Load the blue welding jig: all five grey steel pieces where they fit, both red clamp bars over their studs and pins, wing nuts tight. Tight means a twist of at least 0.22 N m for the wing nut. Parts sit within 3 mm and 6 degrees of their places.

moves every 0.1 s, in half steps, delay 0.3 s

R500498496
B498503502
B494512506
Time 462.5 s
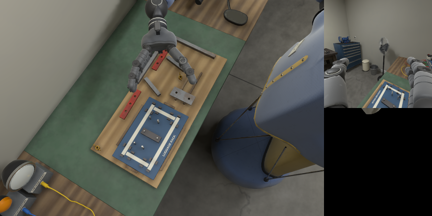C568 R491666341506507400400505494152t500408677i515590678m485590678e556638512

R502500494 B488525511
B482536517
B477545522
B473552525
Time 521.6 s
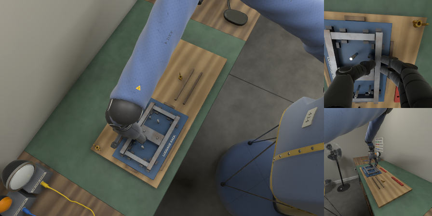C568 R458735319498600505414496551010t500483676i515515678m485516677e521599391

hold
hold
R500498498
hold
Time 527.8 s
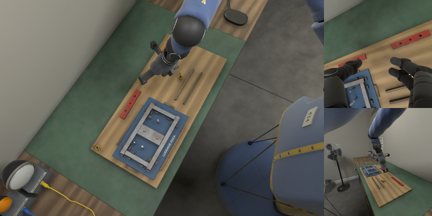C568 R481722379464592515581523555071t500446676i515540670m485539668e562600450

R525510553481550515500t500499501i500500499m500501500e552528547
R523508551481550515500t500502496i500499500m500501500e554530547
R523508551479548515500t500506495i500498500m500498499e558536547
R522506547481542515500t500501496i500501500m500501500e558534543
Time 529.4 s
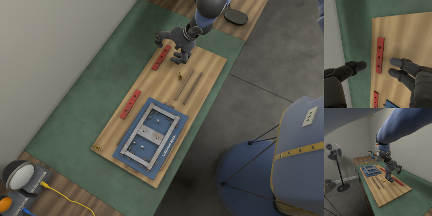C568 R494728410453586518575550457056t500460665i515538666m485538666e592618476

R474528507482500455500t500502497i500498497m500498497
R470532508481500449500t500500497i500498496m500498496
R472536509480502451500t500499498i500499497m500499497
R482538505486502465500t500500499i500496499m500497499
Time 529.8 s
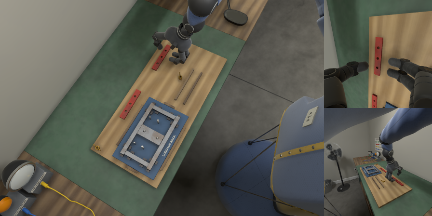C568 R492731410465592514580538454046t500466662i515535664m485535664e588618475

R490536502493500482500t500502500i500496500m500496500
R498528500498500494500t500504500e478514493
R502518498t500506499i500498499m500498499
R502506498t500503500i500497500m500497500
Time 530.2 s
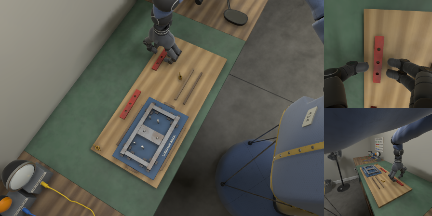C568 R487739412497600501587504451042t500466658i515531660m485531660e575620469

R500502496t500503500i500495500m500495500
Rt500503501m500496501
Ri500496501m500496501
Rt500503501i500496501m500496501
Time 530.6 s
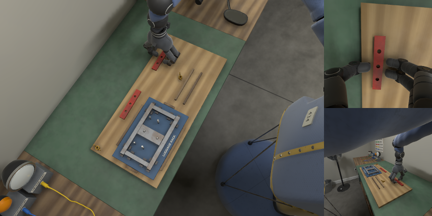C568 R487744412500600500587500451033t500472658i515527659m485527659e572621468

Rt500503500i500496500m500495500
Rt500504500i500495500m500495500
Rt500504500i500500501m500500501
Rt500504500i500501500m500501500
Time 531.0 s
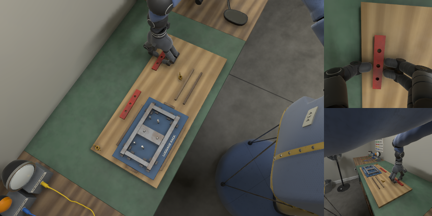C568 R487744412500600500587500451027t500474659i515523660m485523660e572622468

Rt500501499i500498499m500498499
R502502498t500505496i500493497m500493497
Rt500510494i500489495m500489495
Rt500512494i500489496m500489496
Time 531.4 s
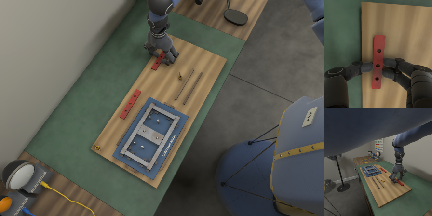C568 R486744412499600500587501451021t500478659i515522660m485522660e572622468

Rt500512494i500489496m500489496
R500496498
R500494498t500512494
R500492498
R502490498
R502490498t500514493i500488495m500489495
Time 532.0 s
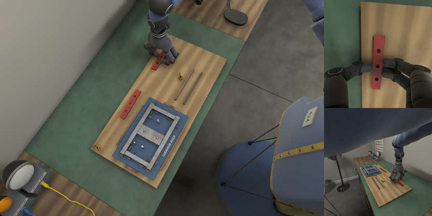C568 R487744412500600500587501451017t500479657i515518659m485518659e572622468

R502492498
R500492498
R500490498
R500490496
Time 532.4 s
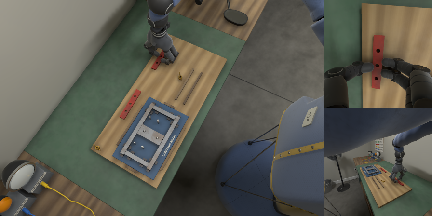C568 R487743412499600500587501451017t500478658i515518659m485518659e572621468

R502488496
R502486498
R502482498
R502478498
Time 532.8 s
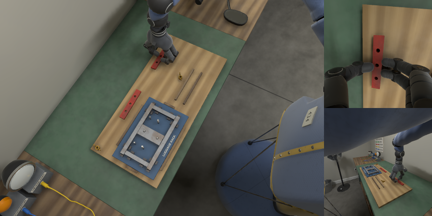C568 R487742412499600500587501451016t500478659i515517659m485518659e573621468

R500478498
R500484498
hold
hold
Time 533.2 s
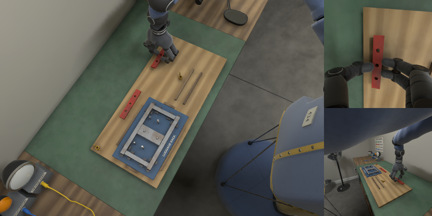C568 R487739412499600500587501451016t500478659i515517659m485518659e573619468

hold
R501488480500490500500
R500478460498478500500
R499464434498464502500e483476481
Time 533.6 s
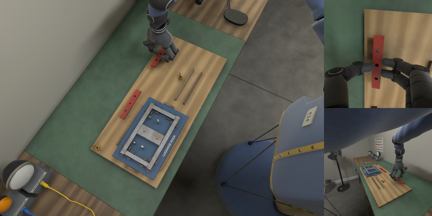C568 R487738412499600500587501451016t500478659i515517659m485518659e574619468

R498456414496452504500e479470475
R499454398496444504500e472470469
R499460390496438504500e468474466
R498472386496436506500e462478462
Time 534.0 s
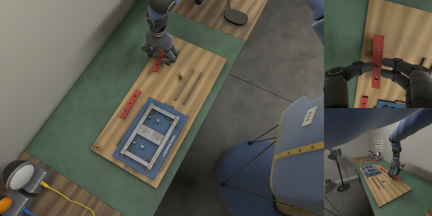C568 R486734405499600499593501464016t500478659i515517659m485517659e572616465

R498484382494434508500e458486462
R498494380494432508500e454490460
R500498380496432508500e450494457
R498502380496434510500e446498451
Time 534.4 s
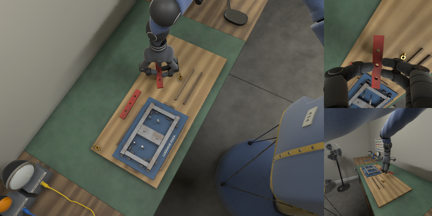C568 R486726379496600495599504513016t500478659i515517659m485517659e564609457

R498506380496434510500e446500451
R500510386495436512500e448504451
R499512398497442512500e452506456
R500508422498456508500e464508466
